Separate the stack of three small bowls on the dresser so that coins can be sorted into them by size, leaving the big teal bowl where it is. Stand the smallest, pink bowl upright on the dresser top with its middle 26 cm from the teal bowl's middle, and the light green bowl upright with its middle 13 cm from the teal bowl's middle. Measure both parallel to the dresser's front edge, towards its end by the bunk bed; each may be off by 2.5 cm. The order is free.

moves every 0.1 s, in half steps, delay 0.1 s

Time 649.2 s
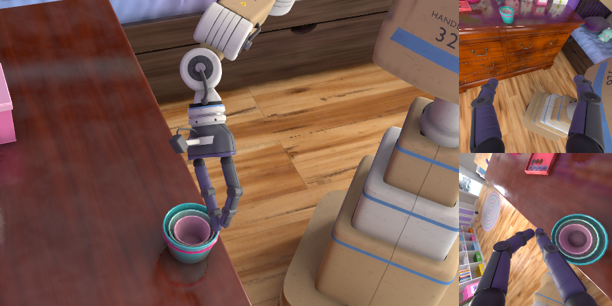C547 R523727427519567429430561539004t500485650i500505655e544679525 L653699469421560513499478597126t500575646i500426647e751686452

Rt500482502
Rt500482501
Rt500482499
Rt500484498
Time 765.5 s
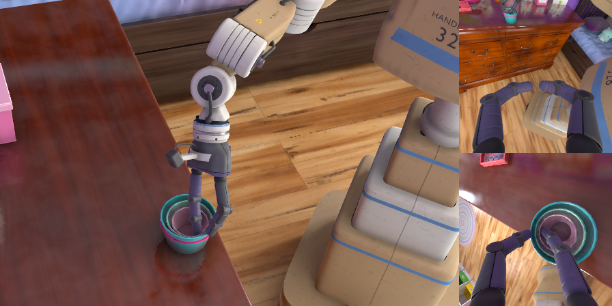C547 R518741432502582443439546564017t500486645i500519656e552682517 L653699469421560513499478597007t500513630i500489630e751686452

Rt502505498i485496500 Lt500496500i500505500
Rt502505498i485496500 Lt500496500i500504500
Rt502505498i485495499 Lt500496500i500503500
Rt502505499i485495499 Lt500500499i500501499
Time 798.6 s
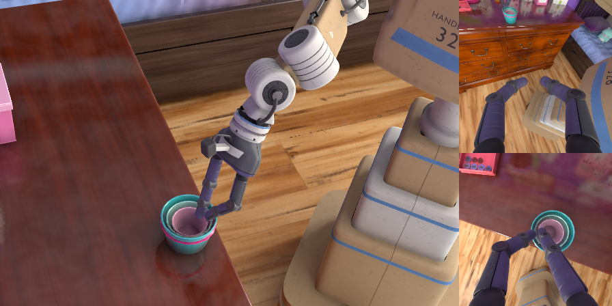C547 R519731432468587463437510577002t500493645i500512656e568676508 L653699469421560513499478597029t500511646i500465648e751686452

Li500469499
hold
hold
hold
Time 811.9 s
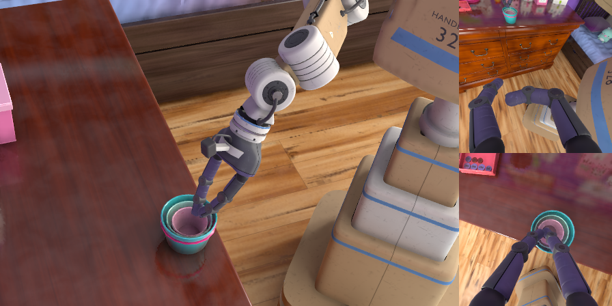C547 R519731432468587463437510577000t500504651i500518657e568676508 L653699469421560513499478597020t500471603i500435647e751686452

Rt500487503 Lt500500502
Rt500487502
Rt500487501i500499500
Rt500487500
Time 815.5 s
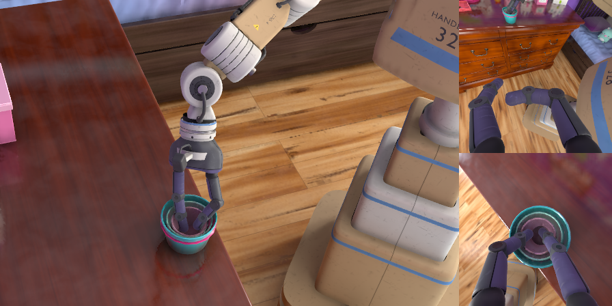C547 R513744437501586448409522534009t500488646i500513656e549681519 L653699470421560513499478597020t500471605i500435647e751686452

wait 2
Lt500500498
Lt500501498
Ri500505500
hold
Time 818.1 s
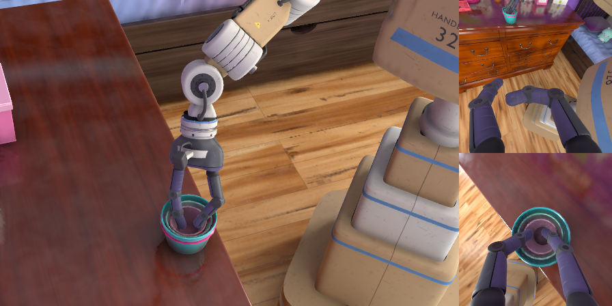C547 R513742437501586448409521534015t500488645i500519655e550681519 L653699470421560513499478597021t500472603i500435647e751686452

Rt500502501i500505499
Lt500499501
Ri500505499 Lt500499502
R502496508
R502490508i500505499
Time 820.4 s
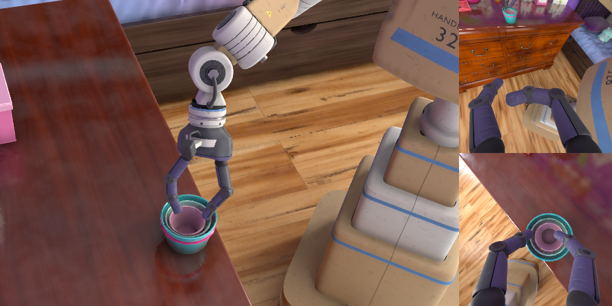C547 R516734435501586448409521534036t500488646i500540647e552676518 L653699470421560513499478597020t500471604i500435647e751686452

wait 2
Rt500509496
Lt500501498
Rt500509496
Rt500508496
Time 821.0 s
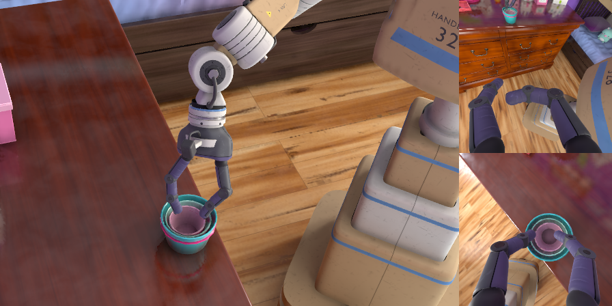C547 R516734435501586448409522534028t500496643i500540647e552676518 L653699470421560513499478597020t500472604i500435647e751686452

Rt500507496
Rt500507496
Rt500505497 Lt500499501
Rt500504498 Lt500499502
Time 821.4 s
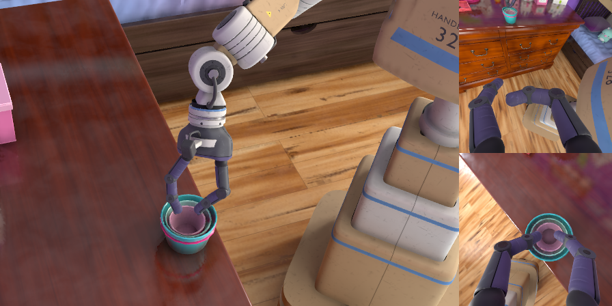C547 R516734435501586448409521534020t500504638i500540647e552676518 L653699470421560513499478597021t500472603i500435647e751686452

hold
hold
hold
Rt500501499 Lt500501498
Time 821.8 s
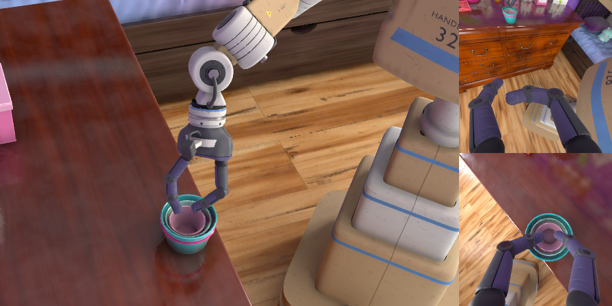C547 R516734435501586448409521534017t500507637i500540647e552676518 L653699470421560513499478597020t500471605i500435647e751686452

Rt500499500
Rt500498500
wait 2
Rt500500499 Lt500499501
Rt500501499 Lt500499502
Rt500502499
Rt500502498
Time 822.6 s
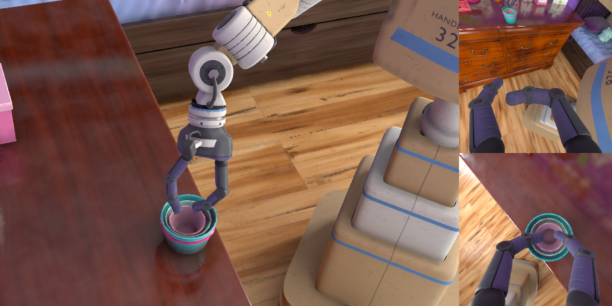C547 R516734435501586448409521534017t500507636i500540647e552676518 L653699470421560513499478597020t500471605i500435647e751686452

Ri500506500
Lt500501498
Rt500499500
Rt500499500
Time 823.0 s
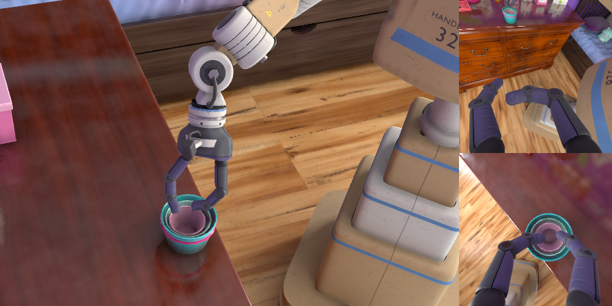C547 R516734435501586448409521534022t500507634i500546647e552676518 L653699470421560513499478597021t500472603i500435647e751686452

hold
Rt500500499
Lt500499501
Rt500501499 Lt500499502
Rt500501499
Rt500502499
Rt500501498
Rt500501499 Lt500501498
Rt500499500
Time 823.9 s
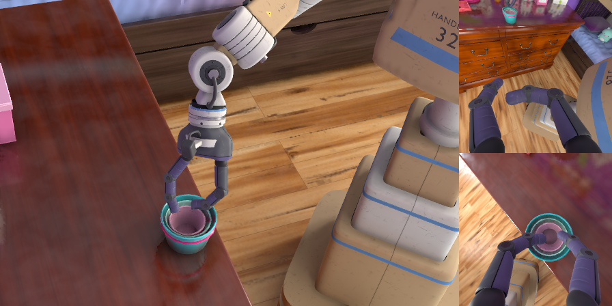C547 R516734435501586448409521534020t500509631i500546647e552676518 L653699470421560513499478597020t500471604i500435647e751686452

R508500502498506497500
R513506495496514489500
R517510490492518484500t500499500
R519508489492520484500 Lt500499501
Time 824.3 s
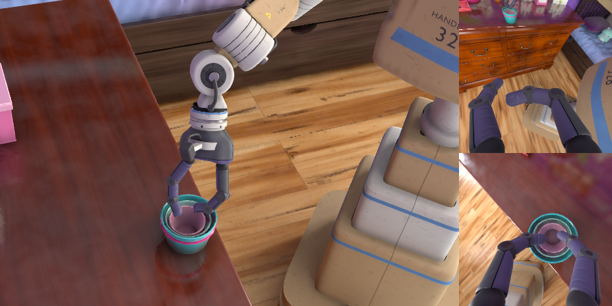C547 R518736433503584446414529541021t500508632i500546647e552678518 L653699470421560513499478597021t500472603i500435647e751686452

R514514492495516487500t500500499 Lt500499502
R506526494
R501524497t500501499
Rt500501499
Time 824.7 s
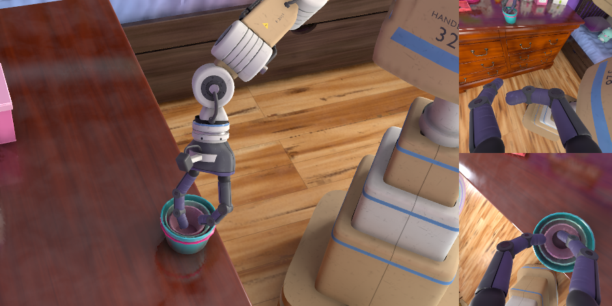C547 R519741431504583444419535546021t500508631i500546647e553682516 L653699470421560513499478597020t500471605i500435647e751686452

R503500505t500501499 Lt500500498
Rt500501499 Lt500501498
Rt500501499
R503496505t500502499
R503494505t500502500
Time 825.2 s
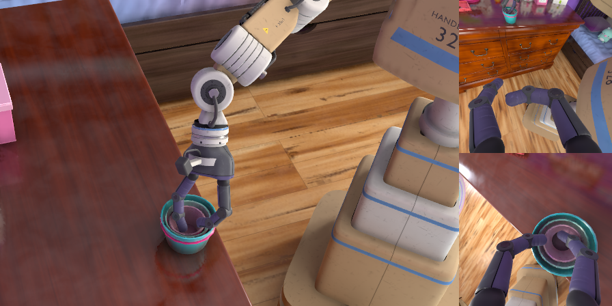C547 R519741430504583444419535546020t500510629i500546647e553682516 L653699470421560513499478597021t500472603i500435647e751686452

Rt500501501 Lt500499501
Rt500501500 Lt500499502
Rt500501498
Rt500501497
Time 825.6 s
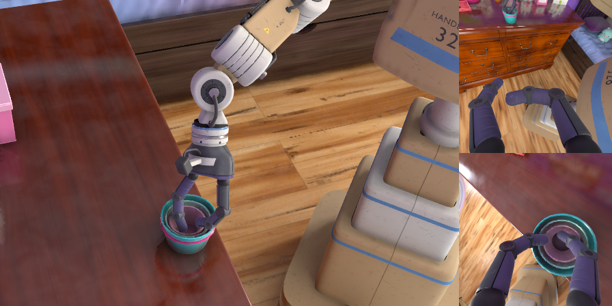C547 R519741430504583444419535546018t500512629i500546647e553682516 L653699470421560513499478597020t500471605i500435647e751686452

hold
Rt500497502 Lt500501498
R504496507
Rt500497502
Rt500498501
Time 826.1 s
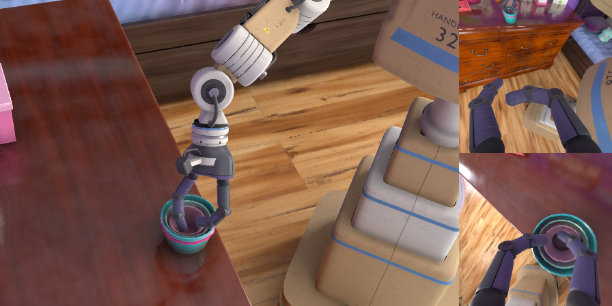C547 R519740430503583444419535546020t500510629i500546647e553682516 L653699470421560513499478597021t500472603i500435647e751686452

Rt500499501
Lt500499501
Rt500500501 Lt500499502
hold
Rt500500501
Rt500499502
Lt500500498
Rt500499502 Lt500501498
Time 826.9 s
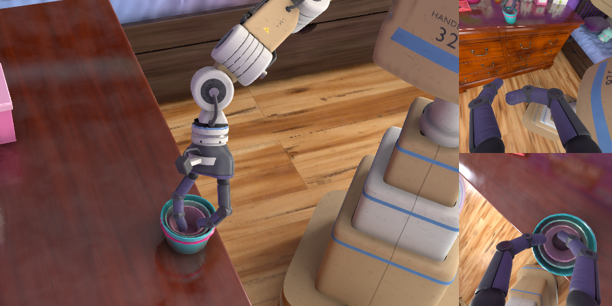C547 R519740430504583444419535546021t500508632i500546647e553682516 L653699470421560513499478597020t500471605i500435647e751686452

Rt500500501
Rt500501498
Rt500501497
Rt500501497 Lt500499501
Lt500499502
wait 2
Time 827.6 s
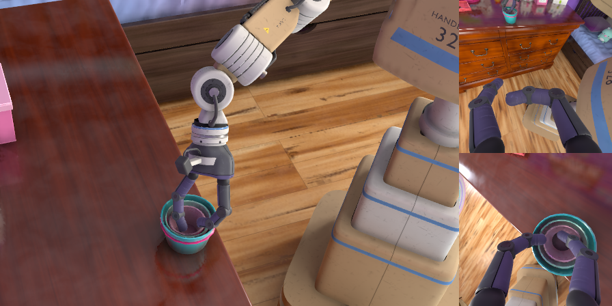C547 R519740430504583444419535546021t500509630i500546647e553682516 L653699470421560513499478597020t500471604i500435647e751686452

hold
Lt500501498
hold
Rt500499501
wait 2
Rt500500501 Lt500499501
Rt500500502 Lt500499502
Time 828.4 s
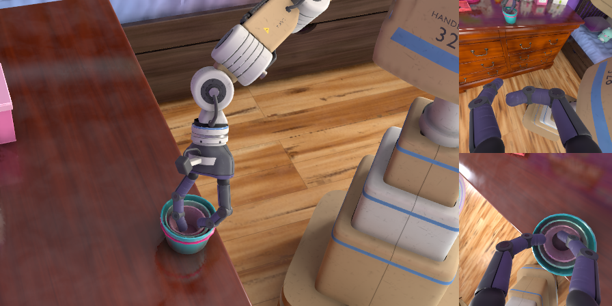C547 R519740430504583444419535546021t500508631i500546647e553682516 L653699470421560513499478597020t500472603i500435647e751686452

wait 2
Rt500501498
Rt500501497 Lt500501499
Lt500501498
hold
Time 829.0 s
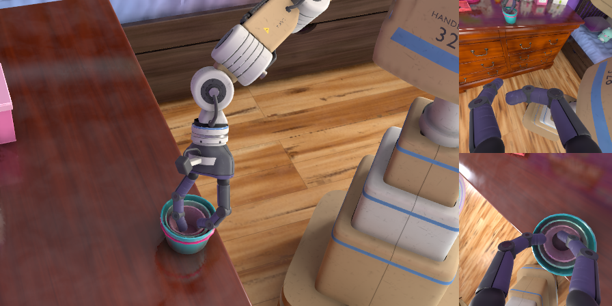C547 R519740430504583444419535546021t500509630i500546647e553682516 L653699470421560513499478597020t500472604i500435647e751686452

R504488507
R504468507
R504466507 Lt500499501
R504480507 Lt500499502
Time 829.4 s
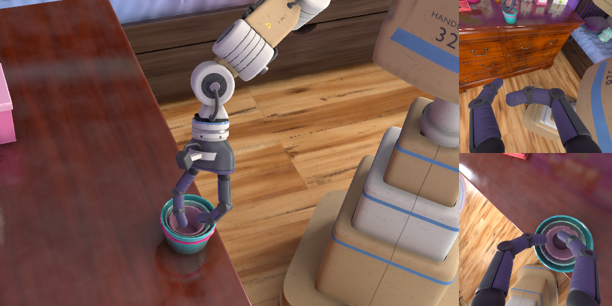C547 R519736430504583444419535546021t500509630i500546647e553679516 L653699470421560513499478597020t500472603i500435647e751686452

Rt500499501
hold
hold
Rt500489507 Lt500501499
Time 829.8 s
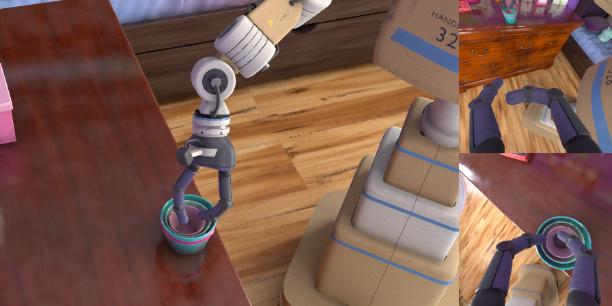C547 R519735430504583444419535546021t500508631i500546647e553679516 L653699469421560513499478597020t500471605i500435647e751686452

Rt500485508 Lt500501498
Rt500487507
Rt500493503
Rt500497502
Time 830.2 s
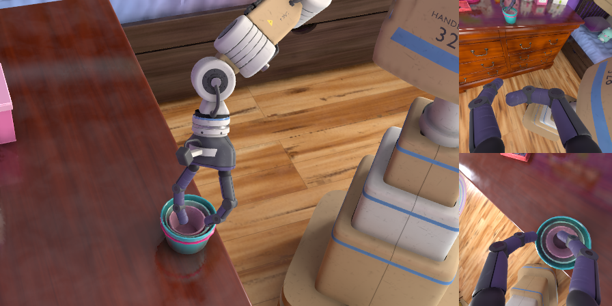C547 R519735430504583444419535546036t500494639i500546647e553679516 L653699470421560513499478597021t500472603i500435647e751686452

Rt500495504 Lt500499501
Rt500492506 Lt500499502
hold
Rt500496503
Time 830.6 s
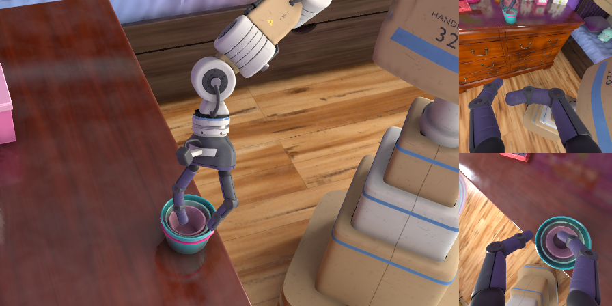C547 R519735430504583444419535546043t500486645i500546647e553679516 L653699470421560513499478597020t500471605i500435647e751686452

hold
Lt500501499
Lt500501498
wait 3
Lt500499501
Lt500499502
hold
Rt500510498
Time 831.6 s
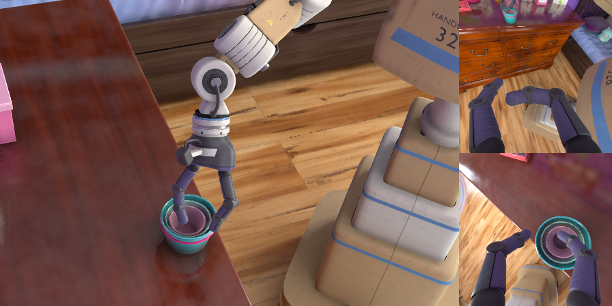C547 R519735430504583444419535546045t500485646i500546647e553679516 L653699470421560513499478597020t500471605i500435647e751686452

Rt500522491
Rt500520491 Lt500501499
Lt500501498
hold
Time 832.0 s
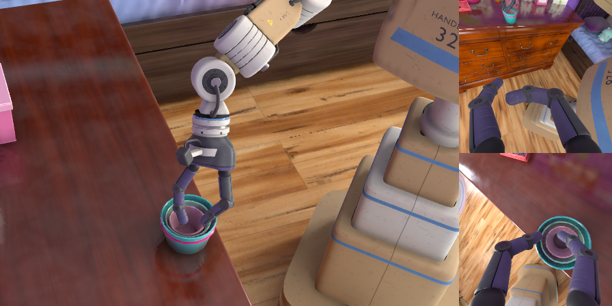C547 R519735430504583444419535546024t500506638i500546647e553679516 L653699470421560513499478597020t500472604i500435647e751686452

hold
hold
Lt500499501
Lt500499502
Rt500502496
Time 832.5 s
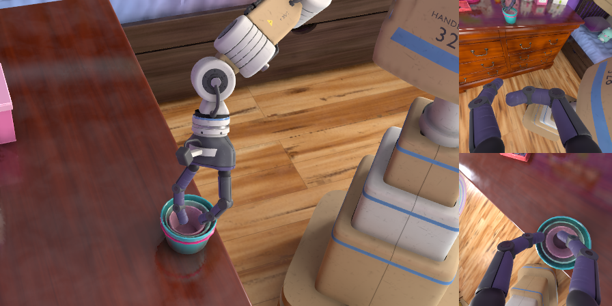C547 R519735430504583444419535546023t500507637i500546647e553679516 L653699470421560513499478597020t500471603i500435647e751686452

hold
Rt500502496
Lt500501499
Lt500501498
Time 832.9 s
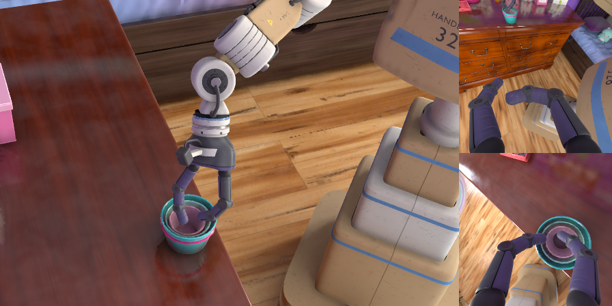C547 R519735430504583444419535546020t500509632i500546647e553679516 L653699470421560513499478597020t500472603i500435647e751686452

Rt500501498
Rt500502496
hold
Rt500501497 Lt500499501
Lt500499502
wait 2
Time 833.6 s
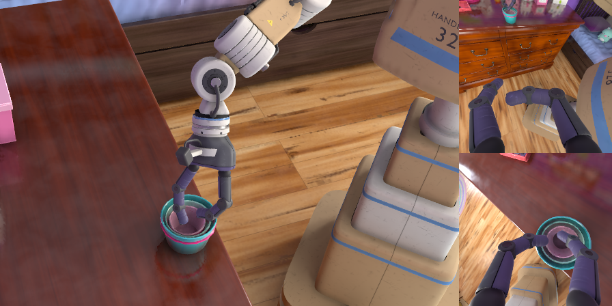C547 R519735430504583444419535546018t500511627i500546647e553679516 L653699470421560513499478597020t500471605i500435647e751686452

hold
Lt500501499
Rt500499501 Lt500501498
hold
Rt500500501
Rt500500501
Rt500500502 Lt500499501
Lt500499502
Rt500499502
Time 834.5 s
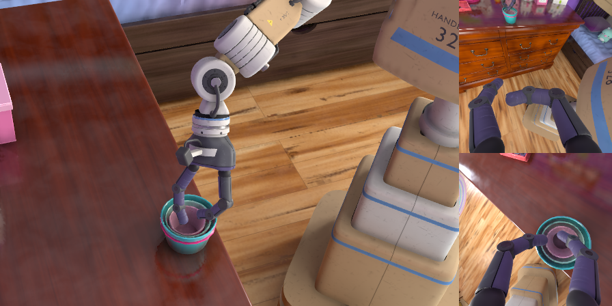C547 R519735430504583444419535546019t500511630i500546647e553679516 L653699470421560513499478597020t500471604i500435647e751686452

Rt500500501
Rt500501498
Rt500501497 Lt500501499
Rt500502496 Lt500501498
Rt500486507
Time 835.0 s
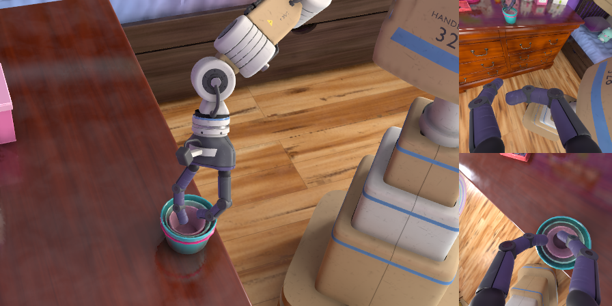C547 R519735430504583444419535546018t500512628i500546647e553679516 L653699470421560513499478597020t500472604i500435647e751686452

hold
hold
Lt500500501
Rt500499501 Lt500499502
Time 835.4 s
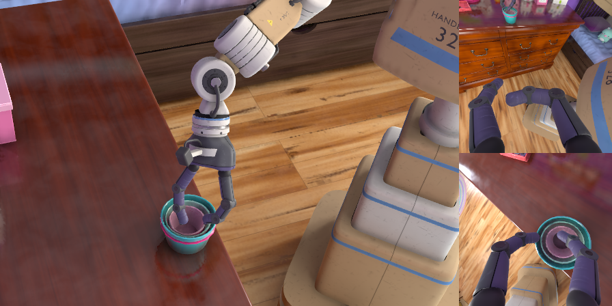C547 R519735430504583444419535546032t500498636i500546647e553679516 L653699470421560513499478597020t500472603i500435647e751686452

Rt500496504
Rt500490510
hold
Rt500495505 Lt500501498
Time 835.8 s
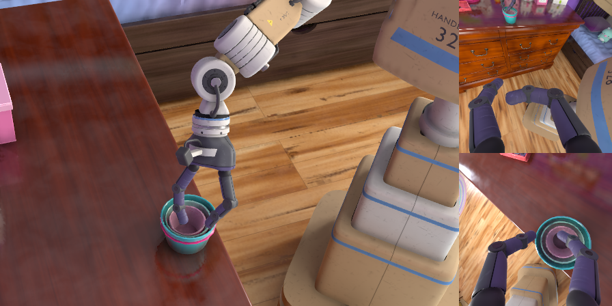C547 R519735430504583444419535546040t500489645i500546647e553679516 L653699470421560513499478597020t500471605i500435647e751686452

hold
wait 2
Rt500510496
Rt500512495 Lt500500501
hold
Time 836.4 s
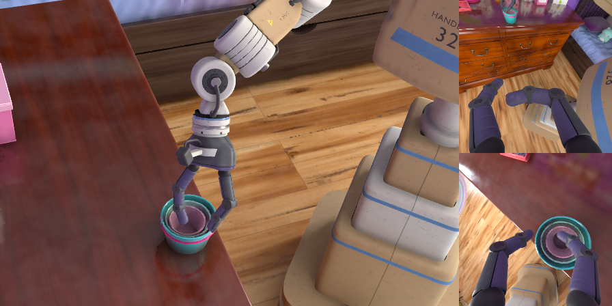C547 R519735430504583444419535546036t500494644i500546647e553679516 L653699470421560513499478597021t500472603i500435647e751686452

Lt500499502
hold
hold
Lt500500498
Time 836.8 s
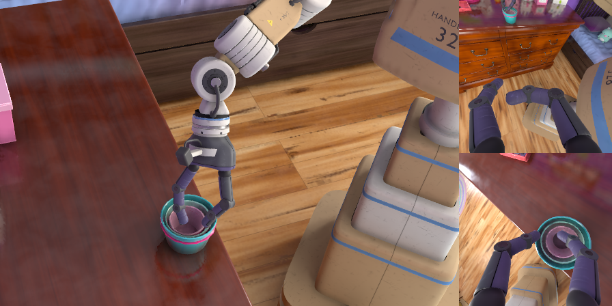C547 R519735430504583444419535546030t500500641i500546647e553679516 L653699470421560513499478597020t500471604i500435647e751686452

hold
Lt500501498
hold
hold
Lt500500501
hold
Lt500499502
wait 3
